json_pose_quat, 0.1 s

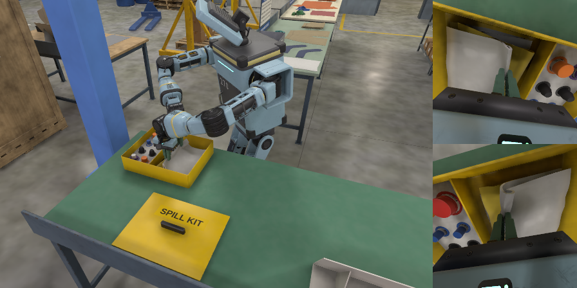R 389 8 87, -1 0 -100, -68 73 1, 4. L 487 94 87, -1 0 -100, 68 -73 0, 5. Base. Camera 734 1222 996, -34 -73 -59, -90 43 -1
{"right": {"position": [0.389, 0.008, 0.087], "rotation": [0.004, 0.368, -0.930, -0.002], "gripper": 0.004}, "left": {"position": [0.487, 0.094, 0.087], "rotation": [0.001, 0.930, 0.366, -0.005], "gripper": 0.005}, "base": [0.000, 0.000, 0.000]}

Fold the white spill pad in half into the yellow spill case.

{"right": {"position": [0.398, -0.001, 0.076], "rotation": [0.004, 0.367, -0.930, -0.001], "gripper": 0.003}, "left": {"position": [0.495, 0.086, 0.076], "rotation": [0.001, 0.931, 0.366, -0.004], "gripper": 0.003}}
